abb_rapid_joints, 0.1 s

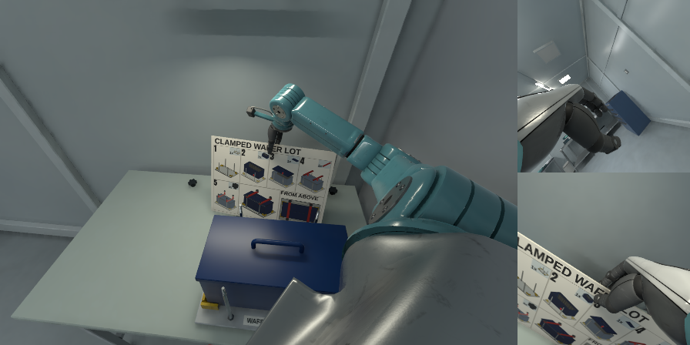R joints 18 60 1 95 38 -88 71, 462 -553 987, 11 22 -97, 41 -90 -16, 0, tips 16 40 123, 23 52 125, 3 52 125. L joints 4 21 -4 138 -12 -62 30, 490 292 1071, 66 13 -74, -73 -15 -67, 52, tips 15 -13 124, 21 -81 126, 4 -80 125. Torso joints 364. Base. Head -50 42. Camera 104 -64 1427, 48 -57 -67, -77 -64 0
T_ROB_R: MoveAbsJ [17.8,59.7,1.4,95.3,37.9,-87.5,70.9], vmax, fine, tool0;
T_ROB_R: g_MoveTo 0.0;
T_ROB_R: Set_thumb [16.0,40.2,123.4];
T_ROB_R: Set_index [23.3,51.9,124.9];
T_ROB_R: Set_middle [3.0,52.5,124.6];
T_ROB_L: MoveAbsJ [3.5,20.8,-3.9,138.1,-12.3,-61.9,29.7], vmax, fine, tool0;
T_ROB_L: g_MoveTo 52.2;
T_ROB_L: Set_thumb [15.0,-13.2,124.0];
T_ROB_L: Set_index [20.8,-80.6,125.5];
T_ROB_L: Set_middle [4.2,-80.2,125.2];
Set_torso [363.9];
Set_base [0.0,0.0,0.0];
Set_head [-50.0,41.9];

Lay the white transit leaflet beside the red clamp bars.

T_ROB_R: MoveAbsJ [15.1,60.0,2.9,100.5,37.1,-89.5,73.9], vmax, fine, tool0;
T_ROB_R: Set_thumb [18.3,64.6,111.5];
T_ROB_R: Set_index [19.2,34.3,116.1];
T_ROB_R: Set_middle [4.3,44.6,120.2];
T_ROB_L: g_MoveTo 52.4;
T_ROB_L: Set_thumb [15.0,-13.1,124.0];
T_ROB_L: Set_index [20.9,-81.0,125.5];
T_ROB_L: Set_middle [4.2,-80.1,125.1];
